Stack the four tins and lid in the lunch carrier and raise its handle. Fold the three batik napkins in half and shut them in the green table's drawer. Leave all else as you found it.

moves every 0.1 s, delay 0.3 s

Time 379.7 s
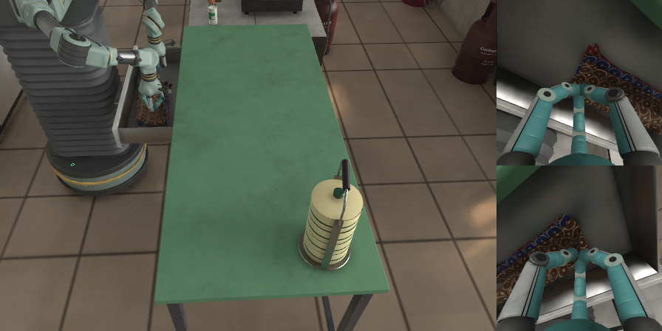C547 R402767579494600495417492445001t500489644i505504643m494505643e357675542 L396765648491600504590510457000t500507645i505498644m491494644e375694710

R511491502500500496500 L515489502500501497500
R512491502500500497500 L515489502500500496500
R512491501500500497500 L515490502
R512492501500500497500 L516491502500500497500
R511493501500500496500 L516492502500500497500
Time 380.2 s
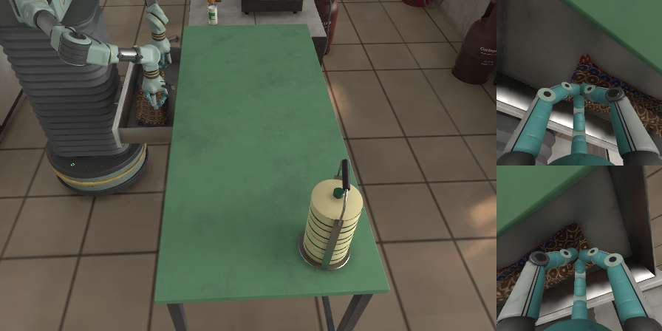C547 R408764579499600496417497444001t500489644i505504643m494505643e358674542 L403760648495600504590506456000t500507645i505498644m491494644e376690709

R511496502500500495500 L516495502500500497500
R510500502500500494500 L514499502
R507503501500500494500 L511502502
R504504501500500495500 L508503502
L504502501
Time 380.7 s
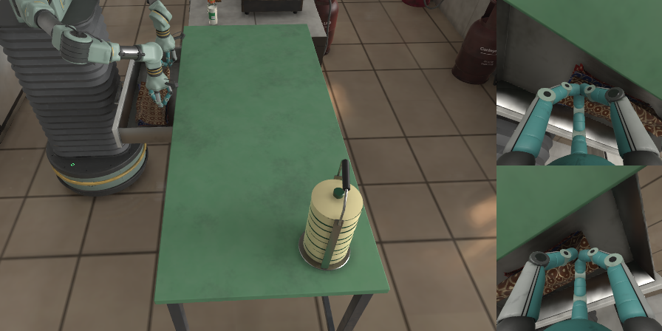C547 R413762579504600496417501444001t500489644i505504643m494505643e359673543 L410758649499600504590503456000t500507645i505498644m491494644e376688707

hold
hold
hold
hold
hold
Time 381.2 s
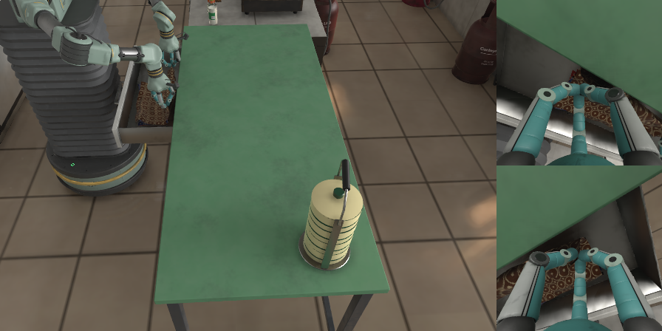C547 R414764579509600496417505444001t500489644i505504643m494505643e358675543 L413759649499600504590502456000t500507645i505498644m491494644e376688706

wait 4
R498499501 L497500501
R497500500 L495501501
R495501500500500501500 L493502501
R493502500500500502500 L491503501500500501500
R490503501500500503500 L488505501
R489504500500500503500 L485506500500500502500e497510501
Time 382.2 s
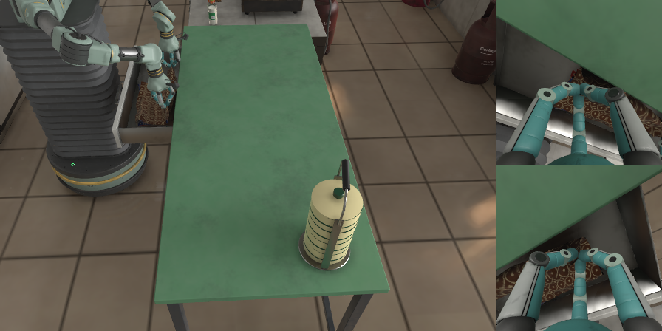C547 R414764579509600496417505444001t500489644i505504643m494505643e358675542 L412760649499600504590502456000t500507645i505498644m491494644e376688706

R488505500500500503500 L483507500
R488505500500500503500 L483507500500500502500
R487505500500500503500 L484507500
R487505500500500503500 L484507500500501502500
R487505500499500503500 L483508500
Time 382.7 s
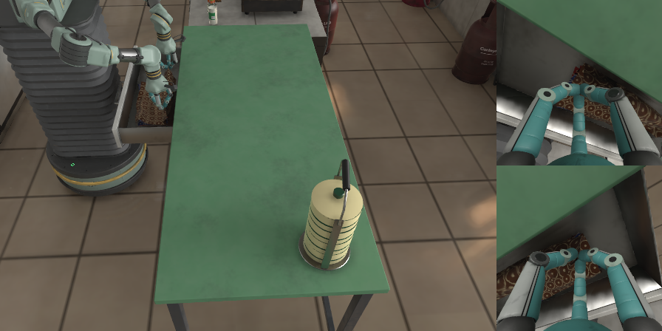C547 R410766579504600496417502444001t500489644i505504643m494505643e357676542 L407763649497600504590504457000t500507645i505498644m491494644e375692708

R487505500499500504500 L483508500500500502500
R487505501 L483508500
R488505501500500504500 L484507500500500502500
R488505500500500503500 L484507500
R488505500500500504500e502500502 L484507500500500502500
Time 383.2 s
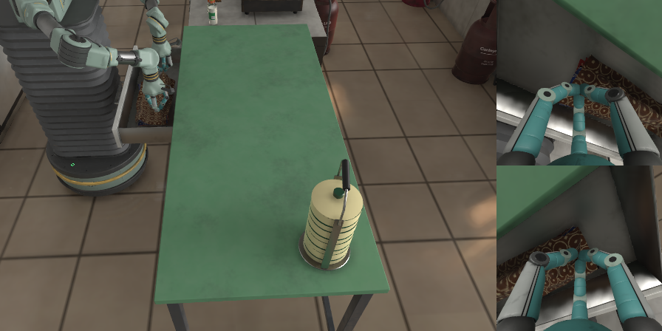C547 R405769579500600496417498444001t500489644i505504643m494505643e357677542 L401766648495600504590506456000t500507645i505498644m491494644e375695709

R487505500500500504500 L484507500499500503500
R487505500500500504500 L484507500499500504500
R488505500500500504500 L484508500499500505500
R488505500500500504500 L484508500500500505500
R488505500499500504500 L483508500500500506500
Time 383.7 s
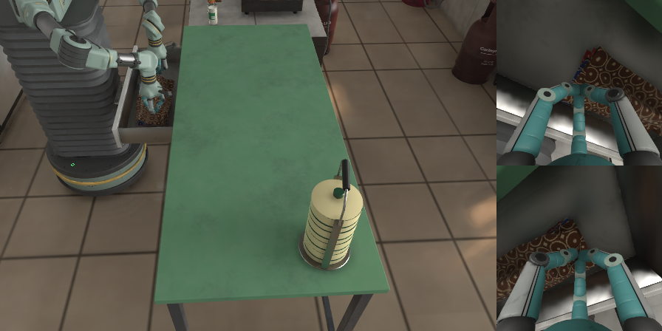C547 R400771578494600496417493444001t500489644i505504643m494505643e357677542 L394770648492600504589509456000t500507645i505498644m491494644e374698710

R487505500499500505500 L484507499500500506500
R487505500499500505500 L484507499499500506500
R488505500500501505500 L484508500499499505500
R488505500500501504500 L484508500500499505500
R488505500500500504500 L484508500500499505500
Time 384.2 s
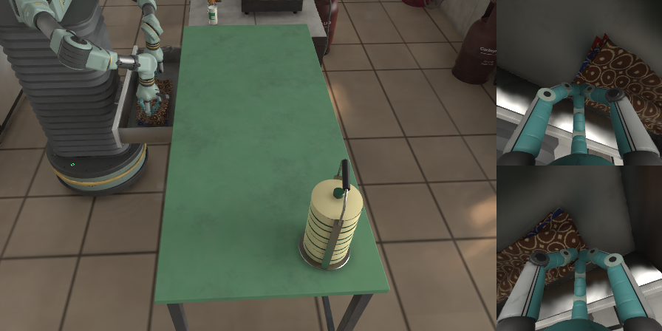C547 R396774578489599495418488444001t500489644i505504643m494505643e357678542 L389773647485599504588515456000t500507645i505498644m491494644e372701710

R488506501499500504500 L484508500500500505500
R488506500499500505500 L485509500500500505500
R490506501 L487508500500500505500
R491505500500500504500 L489507500500500504500
R493504500 L491505500499500503500
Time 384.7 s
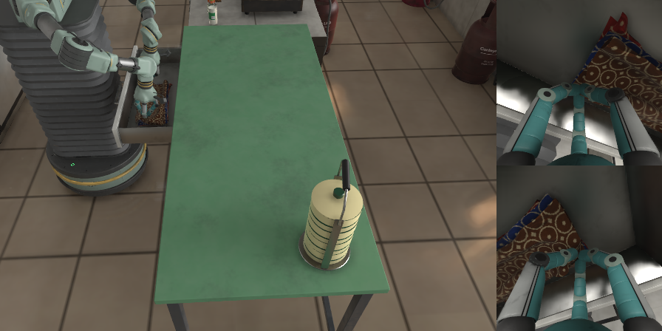C547 R391777578483598495418483445001t500489644i505504643m494505643e357680542 L382777647478597503587522457000t500507645i505498644m491494644e371704710

R495502500500500502500 L493504501499500502500
L495502501
R498499501
hold
hold
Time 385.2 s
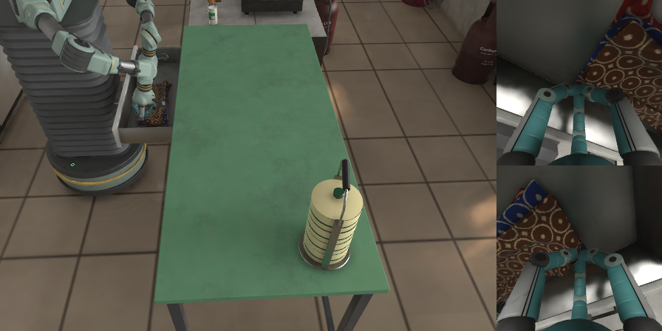C547 R388779577479598494419479445001t500489644i505504643m494505643e357681543 L379780647473596502586526456000t500507645i505498644m491494644e370707709

hold
Rt500501499i499499499m500498499 Lt500500499i498501498m502502498
Rt500490501i511506502m489504502 Lt500512501i510493501m492496501
Rt500483502i519510503m482509503 Lt500518502i519488503m484492503
Rt500484502i518511503m483509503 Lt500519502i519489503m484491503
Ri512507502m489506502
hold
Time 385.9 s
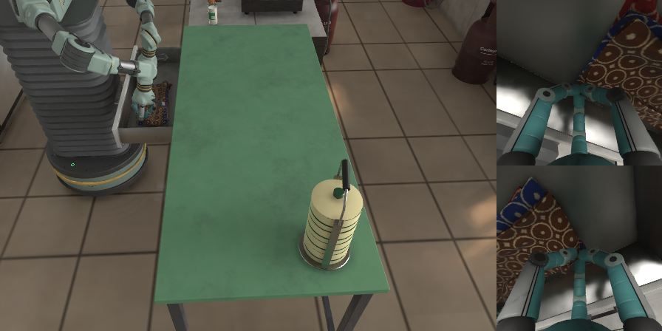C547 R388779577478597494419479445011t500484645i510506644m489507644e357681543 L378780647472596502586526456009t500513645i509495644m489493644e370707709

hold
hold
hold
hold
hold
hold
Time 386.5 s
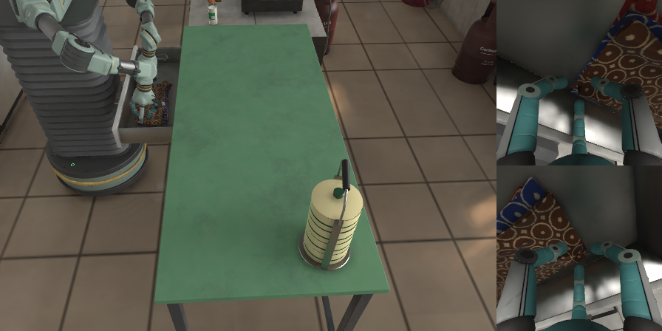C547 R388779577478597494419479445042t500471646i525515646m475514646e357681543 L378780647472596502586526456042t500529647i525485647m475486646e370707709

hold
R499498501 L499498501
R500496501 L500495501
R500492501 L501492501
R501487501 L502486501
R502482501 L502482501
R503477501 L504476501
R504472501 L506471501500500499500
R505470501500500498500 L508468501500500496500e507483502
R506468501500500495500 L508467501501500494500
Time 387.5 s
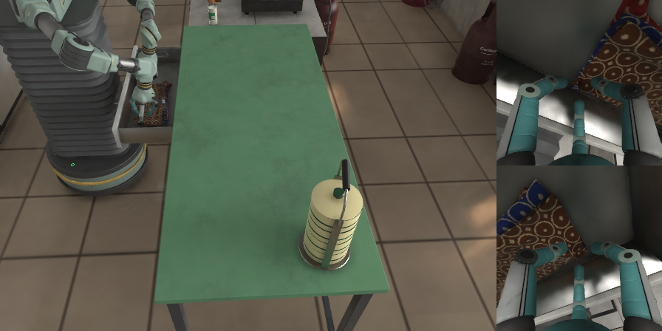C547 R389775578478597494419479445042t500471646i525515646m475514646e357678542 L379775647473596502586526456042t500529647i525485647m475486646e371704710

R506469501500500493500 L510468502501500491500
R506468501500500492500 L511469502501500490500
R506469501500500491500 L512469502500501490500
R507469502501500491500 L512469502500501490500
R507469501501500491500 L512469502501501490500
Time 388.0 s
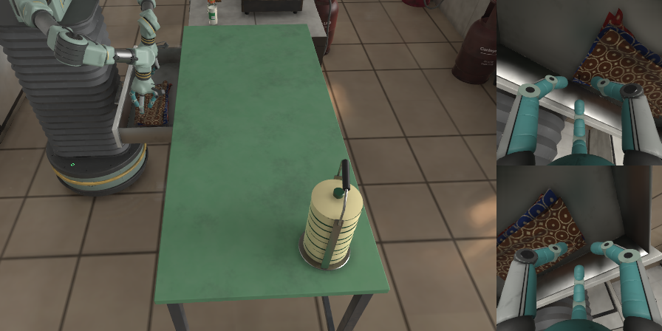C547 R392763578484599495418484445042t500471646i525515646m475514646e354672539 L384763647481598503588519457042t500529647i525485647m475486646e374696712

R507469501501500491500 L512468501501500489500
R507469501500499491500 L512469501501500489500
R507470501500499491500 L512470501500500490500
R506473501500500492500 L511473502500500491500
R506476501500500493500 L510476502500500492500
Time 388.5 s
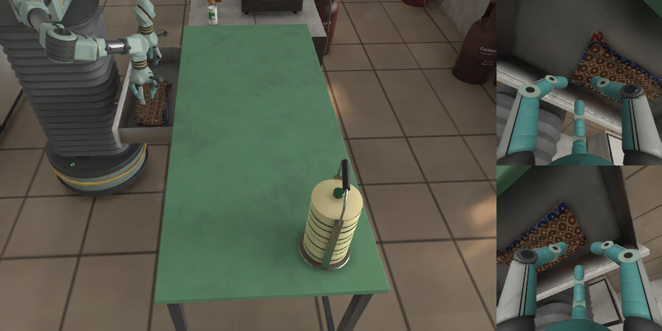C547 R396751578497600496417495445042t500471646i525515646m475514646e349667535 L389751647495600504590506456042t500529647i525485647m475486646e377686713

R504481501500500495500 L507481501501500494500
R503485501500500496500 L505485501501500496500
hold
hold
hold
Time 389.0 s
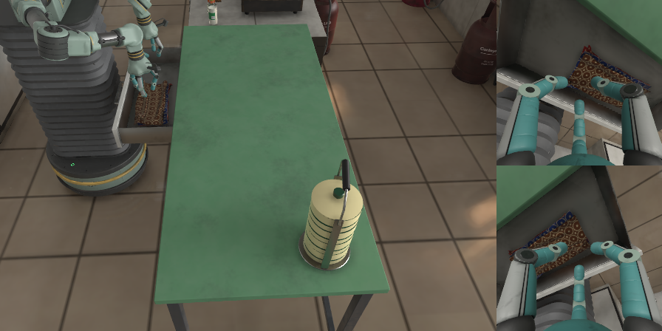C547 R399742578507600496417503444042t500471646i525515646m475514646e346664533 L394742648506600505590497456042t500529647i525485647m475486646e378679714

hold
B496500500
B486500500
B471500500
B456500500
B444500500
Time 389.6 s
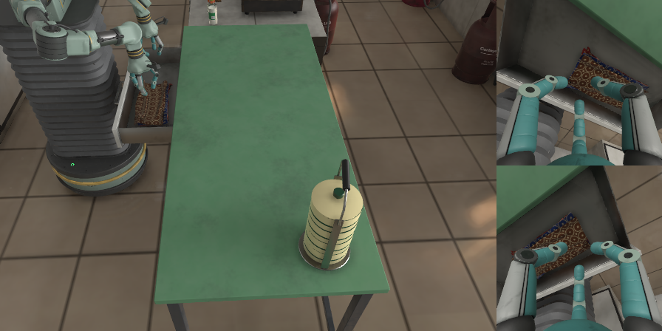C547 R397742578507600496417503444042t500471646i525515646m475514646e344663532 L392742647505600505590497456042t500529647i525485647m475486646e377678714

B437500500
L498498501499500499500 B435500500
B439500500
B446500500
B457500500
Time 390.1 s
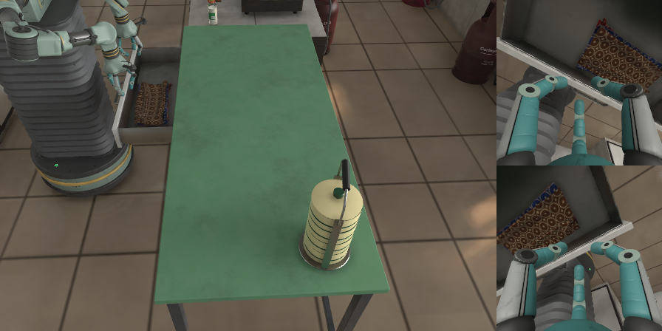C547 R369741576508600496417504444042t500471646i525515646m475514646e317663530 L365741645507600505590496456042t500529647i525485647m475486646e350678712

B471500500
hold
hold
hold
hold
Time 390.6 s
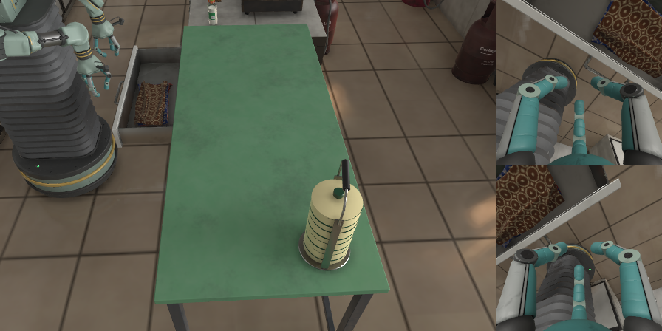C547 R351741575508600496417504444042t500471646i525515646m475514646e299664530 L346741644507600505590496456042t500529647i525485647m475486646e331678711

hold
hold
hold
hold
hold
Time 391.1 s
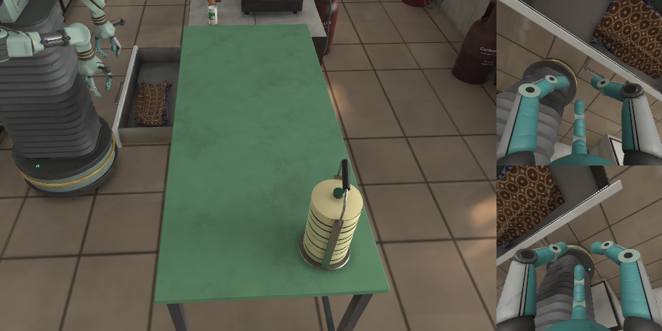C547 R352742575507600496417504444042t500471646i525515646m475514646e299663529 L347741644507600505590496456042t500529647i525485647m475486646e332678711

hold
hold
hold
hold
R497500504t500503500i497498500m503498500 L498498505t500504500i504498500m496498500
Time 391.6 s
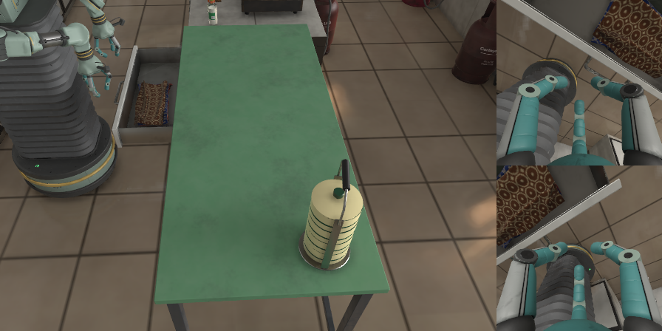C547 R352742575507600496417504444042t500471646i525515646m475514646e299663529 L347741644507600505590496456042t500529647i525485647m475486646e331678711

R497502509500500499500t500504500i496498500m504498500 L497498510t500512500i511494500m489494500
R495505515t500504500i496498500 L495497518t500513500i511493500m489493500
R493506521501500498500t500504500i496498500m504498500 L492496524
R490509527501500498500t500504500i496497500m504498500 L490495531
R488511531501500497500t500504500i496497500m504498500 L488495537i502499500
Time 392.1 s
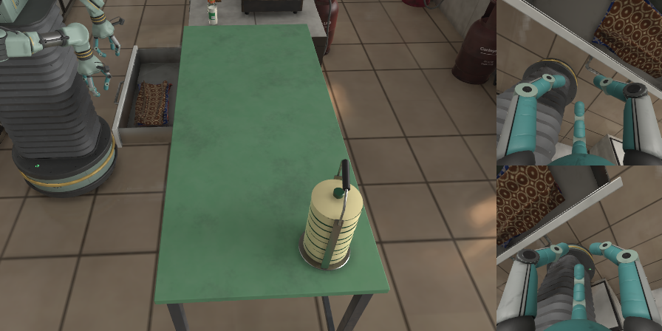C547 R351742576508600496417504444035t500474646i522513646m478513646e300664530 L347741646507600505590496456061t500539647i533481647m467481647e331678713

R487513535501500497500t500504500i496497500m504498500 L487494541
R487513536502500497500t500504500i496498500m504498500 L487494543
R487514536502500497500t500504500i496498500m504498500 L487494543
R487514536502500497500t500504500i496498500m504498500 L487494543
R487515536501500497500t500504500i496498500m504497500 L487494543
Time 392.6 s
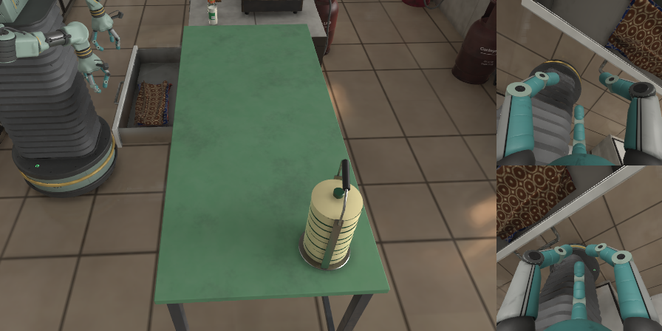C547 R347747588511599498417508445022t500480646i516509647m484510646e305667533 L342740660507600504590496456069t500543647i537478647m463479647e330677727

R488516536501500497500t500504500i496497500m504497500 L487494543
R489518535502500497500t500504500i496497500m504497500 L487494543
R490521533502500496500t500504500i495497500m504498500 L486495543
R492525530t500504500i495498500m504498500e518520521 L486494543
R494528527501500496500t500504500i495498500m504498500e518520523 L486494542
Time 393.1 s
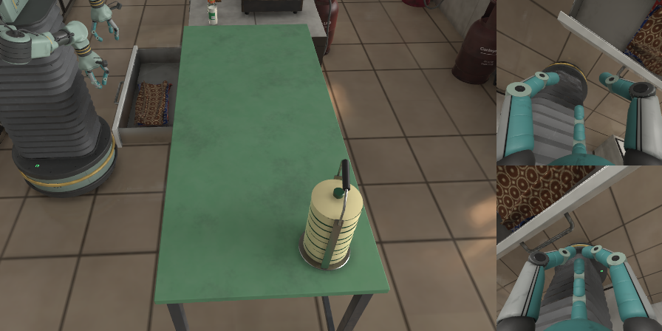C547 R343754602515599500418512445010t500487646i511506647m489506647e312673540 L338738677507600504590496456070t500543647i537478647m463479647e326675744

R497532523t500504501i495498500m505497500e516523523 L487494543
R498534520500500496500t500504501 L487494543
R500535518t500503500i498499499m502499499 L487494543
R500535516500500496500t500505497i492495496m507496496 L487494541
R501531514t500505497m508496496 L488495537
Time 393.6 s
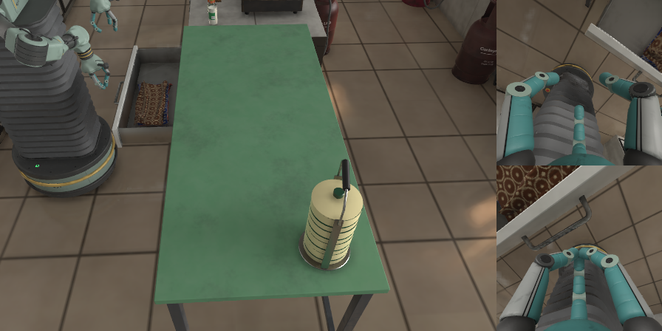C547 R341766613519598501418517445000t500491648i506504648m493504648e319682548 L332736694507600504590496456070t500543647i537478647m463479647e318673761

R500527512500500497500 L489496532
R501521509t500505498i493496496 L492497525
R500515507m507496496 L494497518
R500509504 L496498511
hold
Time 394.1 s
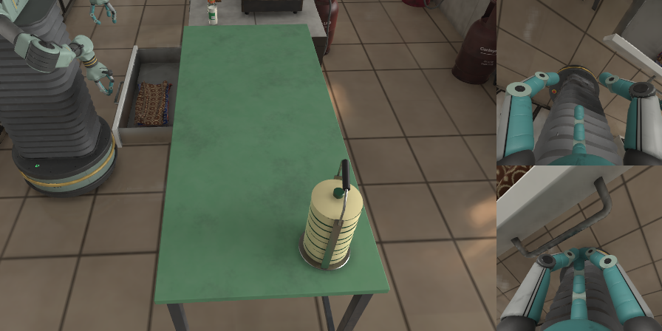C547 R341779619523597501419520445000t500492647i506503648m494504648e321692555 L328734709507600504590496456070t500543647i537478647m463478647e309671774

L498498501500501500500
Ri494496496
hold
L499499500
Rm506496496
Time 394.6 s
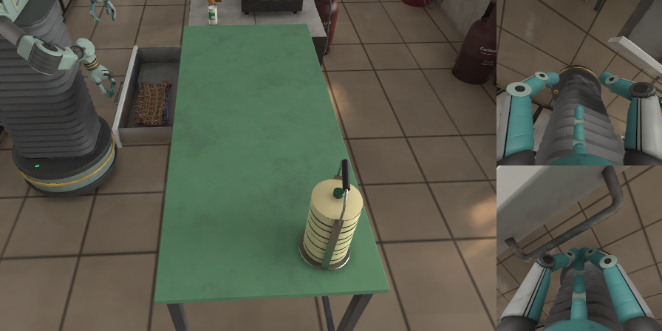C547 R342781620524597501419520445000t500492647i506503648m494503648e321694556 L327734712507600504589496455070t500543647i537478647m463479647e306671777

hold
R500498499 L500500500
R500499498t500504497
hold
L499499499
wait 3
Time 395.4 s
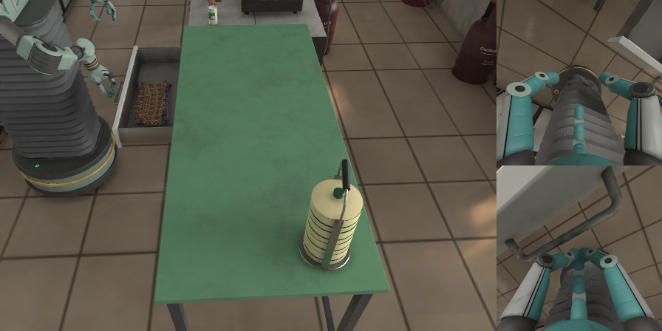C547 R342781619524597501419520445000t500492647i506503648m494503647e321694556 L327734712507600504589496455070t500543647i537478647m463479647e306671777

R500498500500500499500i494497496
R502498501
R504498501i495497497m505497497
R506499501
R508499501500500499500
R510499501
R512498501501500498500
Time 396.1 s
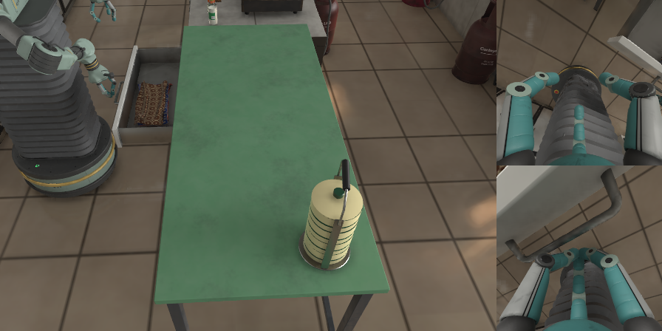C547 R343781620524597501419521445000t500492647i506503647m493503647e321694556 L327734711507600504589496455070t500543647i537478647m463479647e307671777

R513498500
R515498500501499498500
R520498500500500497500t500511494i483489488m517489488
R524498500t500518487i473482475m527482475 L500499500
R527498500500501497500t500521483i468479468m532479468
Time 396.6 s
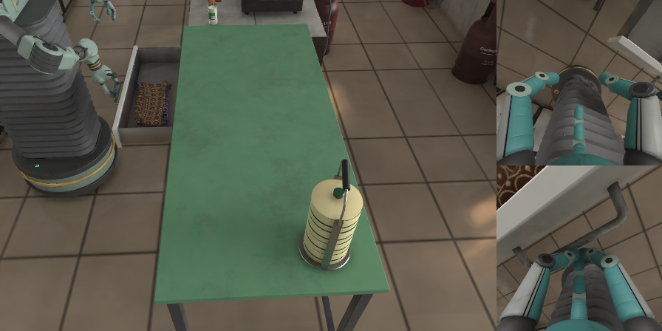C547 R346781620525597502419522445000t500494645i506504648m493504647e321694557 L327734711507600504589496455070t500543647i537478647m463479647e307671777

R527498500500500497500t500520484
R526498500t500518485i470480469m530480470
R526497500500500497500t500513490i475483477m525483478e505496506
R526497500501501497500t500506495i483488486m517488486e505496506
R526497500501501496500t500500499i490492493m510492493
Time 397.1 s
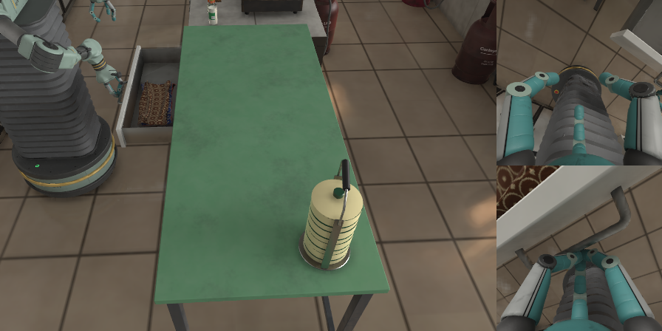C547 R352781621527596502420523444000t500499643i505506647m495506647e322694558 L327734712507600504589496455070t500543647i537478647m463479647e307671777

R525497500t500507493i481487484m519487484
R525497500t500515486i471482471m529482471
R525497500500500497500
R525497501500500497500t500514488i472482472m528482472
R525498501500500496500t500512489i473482473m527482473
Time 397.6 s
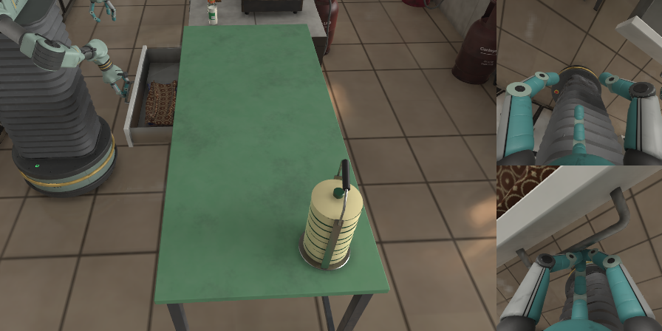C547 R360781621530595502421526445000t500498641i505506646m494506646e324693560 L327734711507600504589496455070t500543647i537478647m463479647e307671777

R525497501i474482473m526482473
R525497501t500511490m526482474
R525497501501500497500t500511490i475482474
R525497501m525482475
R525497501500500497500i475482475
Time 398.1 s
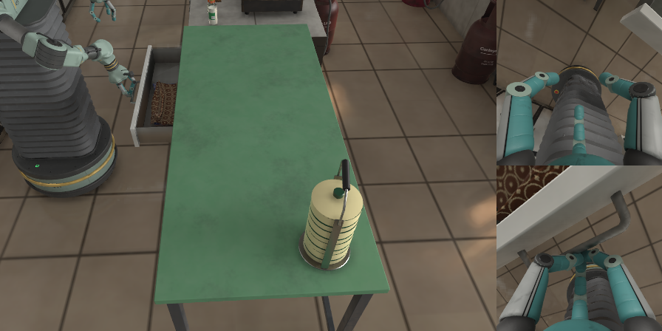C547 R367781621532595502422528445000t500499638i505506644m495506644e325693563 L327734711507600504589496455070t500543647i537478647m463479647e307671777

R525497501500500497500t500511491
R525497501i475482476m525482476
R525497502500500497500
R525497502500500497500m525482476
R525497502500500497500i475481475
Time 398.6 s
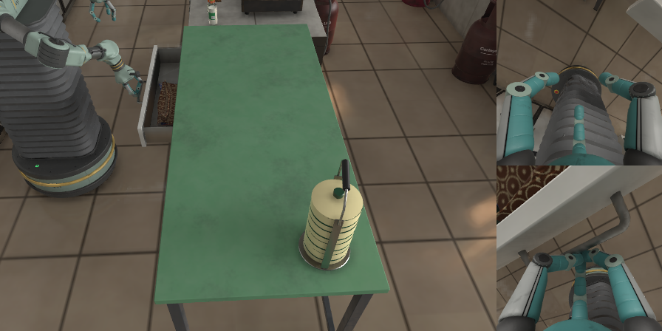C547 R375781622534594502422530445000t500499637i505506643m495506643e326693565 L327734711507600504589496455070t500543647i537478647m463479647e307671777

R525497502501500497500m525481475
R524496501501500497500t500509493i478482479m522482479
R524496501t500511491i476481475m524481475
R524496502500500497500t500507495i481484483m519485483
R525496502500500497500t500480506i511503504m489503504
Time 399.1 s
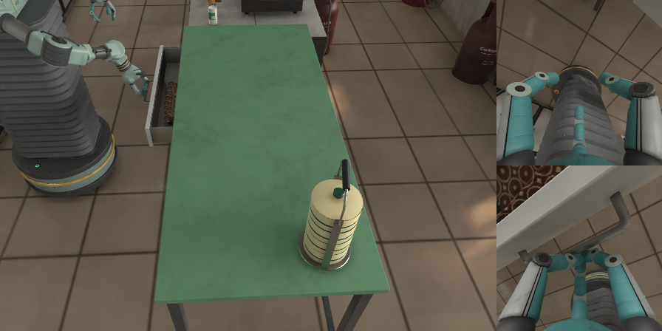C547 R382781622536593503423532445000t500499637i505505643m495505643e327694568 L327734711507600504589496455070t500543647i537478647m463479647e307671777

R525496502t500481507i509502505m490502505
R525496502500500497500t500481507i509502504m491502504
R524495503500500497500t500481509i503501502m496502502
R523495503t500483509i499500500m501500500
R522495503501500497500i497499500m503499500
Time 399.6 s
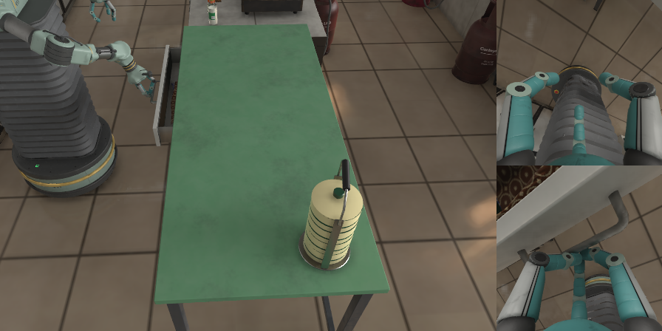C547 R390782622538592503423533445005t500496636i512506647m487506646e329695572 L327734711507600504589496455070t500543647i537478647m463479647e307671777

R521495503501500497500t500480510i497498500
R519495503i496498500m504499500
R518495503500499497500t500481510i496498500m504498500
R515495503t500482509i495498499m505498499
R513495503i495498499m505497499
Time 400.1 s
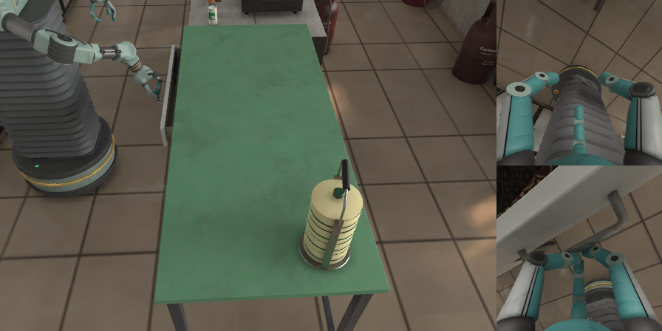C547 R396782623540591503424535446005t500495637i511506648m488506647e330696575 L327734711507600504589496455070t500543647i537478647m463479647e307671777

R511495503t500484508i498499499m503499499
Rt500493505i487493491m512493492
Rt500502501i476486480m524487481
Rt500508496i469482470m531483471
Ri470482472m529483473
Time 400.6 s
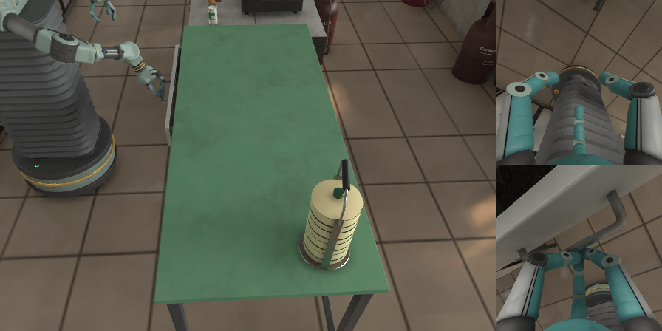C547 R400782623541591503425536445000t500494637i507503647m493504647e330696577 L327734711507600504589496455070t500543647i537478647m463479647e307671777

Ri471482472m528483473
Ri472482472
Rm527483473
Ri473483472
Ri474483472m526483473
Rt500506496m525483473
Rt500505496i475483473
Rm524484474
Ri476483474m523484475
Rt500505497i477483475
Rt500504497i478483475m522484476
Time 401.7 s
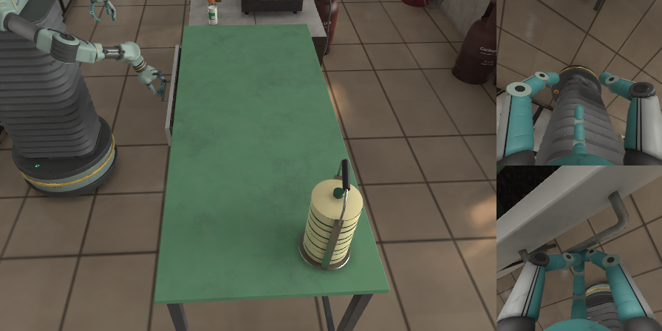C547 R401782623541591503425536445000t500496635i505502643m494502643e331696578 L327734711507600504589496455070t500543647i537478647m463479647e306671777

hold
Rt500504497m521484477
Rt500504497i479484476
hold
Rt500503498i479484477
Rt500503498
Rt500503498
Rt500503498
Rt500503498
Rm521485479
Rt500503498
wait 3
Rt500503498
hold
hold
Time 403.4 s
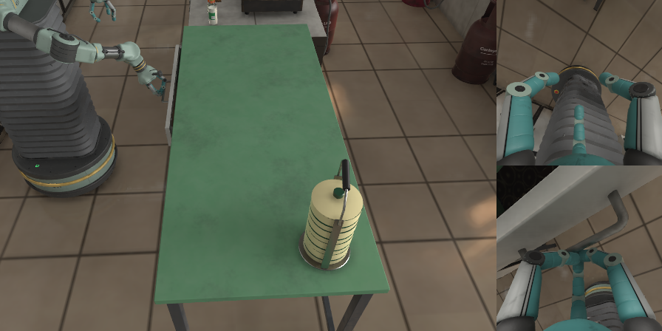C547 R400782623542591503425536445000t500492634i505501641m494501641e330696578 L327734711507600504589496455070t500543647i537478647m463479647e306671777

R507496501t500504499i479485479
R508496501t500504499
R509497501500500499500
R508500500
R509500500t500506500i478485479m523486479
R509500500t500507500i477485479m524486479
R509500500i476485479m525486479
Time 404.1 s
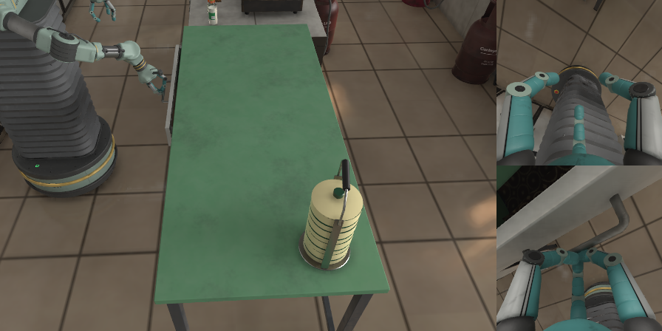C547 R401781624542591503425537445000t500491633i504501641m494501641e331696578 L327734712507600504589496455070t500543647i537478647m463479647e306671777

R499500499t500508500i475484479m526485479
R497501499t500508500i474484478
Rt500508499i473484477m527485477
Rt500510497m528486476
Ri472485475
